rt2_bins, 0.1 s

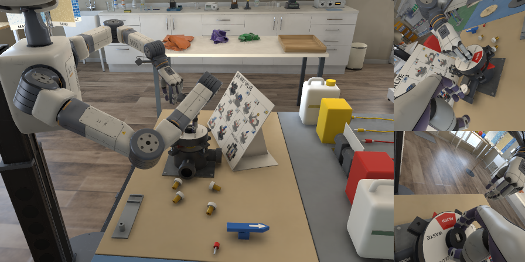R 525 -55 982, 0 -1 -100, -43 90 -1, 36, tips 15 20 124, 24 71 126, 6 72 125, -10 43 56, -22 41 51. L 480 142 1022, 0 0 -100, -57 82 0, 35, tips 15 -22 124, 23 -71 125, 7 -72 125, -10 -40 66, -21 -40 59. Base. Camera 358 -1137 1552, 16 87 -47, 98 -19 -2

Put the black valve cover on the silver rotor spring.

0 128 128 124 128 128 128 199 128 128 128 128 128 128 128 128 128 128 128 128 128 128 128 128 128 128 128 128 128 163 128 128 128 128 128 128 128 128 128 128 128 128 128 128 128 128 128 128
